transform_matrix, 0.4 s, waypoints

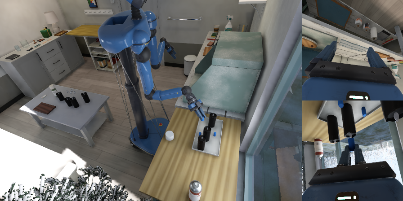R 489 -438 1060, 49 -61 -62, 78 63 0, 17. L 288 541 1050, 57 0 -82, 0 100 0, 94. Base. Camera 318 -1286 1993, -16 73 -66, 99 11 -12
right matrix: -0.385 0.780 0.493 0.489 0.485 0.626 -0.611 -0.438 -0.785 0.004 -0.619 1.060; gripper: 0.017
left matrix: -0.824 0.000 0.566 0.288 -0.001 1.000 -0.002 0.541 -0.566 -0.002 -0.824 1.050; gripper: 0.094
base: 0.000 0.000 0.000

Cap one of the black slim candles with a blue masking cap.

right matrix: -0.384 0.779 0.496 0.491 0.482 0.627 -0.612 -0.440 -0.787 0.005 -0.616 1.061; gripper: 0.009
left matrix: -0.830 -0.002 0.558 0.288 -0.001 1.000 0.001 0.541 -0.558 0.001 -0.830 1.050
